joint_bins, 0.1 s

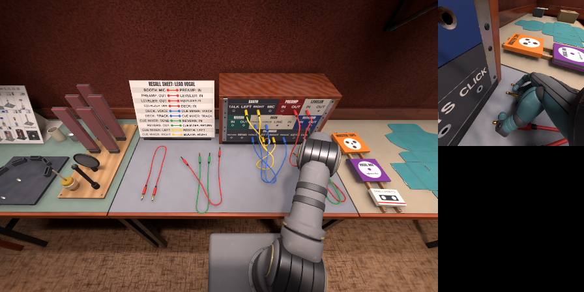R joints 21 61 -13 73 -5 9 85, 609 -311 12, 57 19 -80, 2 -98 -22, 34, tips 13 7 93, 13 71 94, 5 36 62. Torso joints 560. Base. Head 0 49. Camera 17 159 709, 66 0 -75, 0 -100 0

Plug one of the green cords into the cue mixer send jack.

130 128 130 127 128 128 126 111 128 128 128 128 128 128 128 128 128 128 128 128 128 128 128
